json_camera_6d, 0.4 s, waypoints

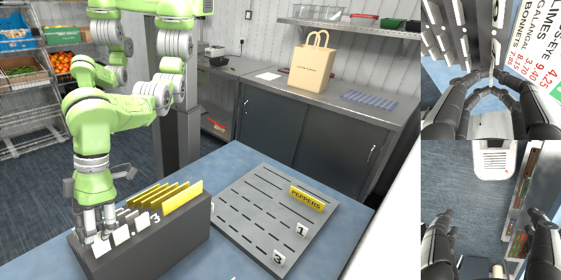R -475 -48 1037, -4 86 52, 83 31 -46, 126, tips 18 -74 147, 18 74 147, -18 74 147, -18 -74 147. L -238 195 505, -10 96 27, 68 26 -68, 0, tips 18 8 146, 18 -8 147, -18 -5 145, -18 5 145. Base. Camera 678, 4 -85 -52
{"right": {"position": [-0.475, -0.048, 1.037], "rotation": [0.559, -0.412, 0.720, 0.829, 0.315, -0.463], "gripper": 0.126, "thumb": [0.018, -0.074, 0.147], "index": [0.018, 0.074, 0.147], "middle": [-0.018, 0.074, 0.147], "ring": [-0.018, -0.074, 0.147]}, "left": {"position": [-0.238, 0.195, 0.505], "rotation": [0.723, -0.113, 0.682, 0.684, 0.261, -0.682], "gripper": 0.000, "thumb": [0.018, 0.008, 0.146], "index": [0.018, -0.008, 0.147], "middle": [-0.018, -0.005, 0.145], "ring": [-0.018, 0.005, 0.145]}, "base": [0.000, 0.000, 0.000]}

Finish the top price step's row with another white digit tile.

{"right": {"position": [-0.475, -0.048, 1.037], "rotation": [0.559, -0.413, 0.719, 0.829, 0.316, -0.463], "gripper": 0.126, "thumb": [0.018, -0.074, 0.147], "index": [0.018, 0.074, 0.147], "middle": [-0.018, 0.074, 0.147], "ring": [-0.018, -0.074, 0.147]}, "left": {"position": [-0.234, 0.209, 0.502], "rotation": [0.708, -0.195, 0.679, 0.689, 0.403, -0.602], "gripper": 0.000, "thumb": [0.019, -0.009, 0.137], "index": [0.018, 0.019, 0.132], "middle": [-0.018, 0.018, 0.132], "ring": [-0.018, -0.017, 0.132]}, "base": [0.000, 0.000, 0.000]}
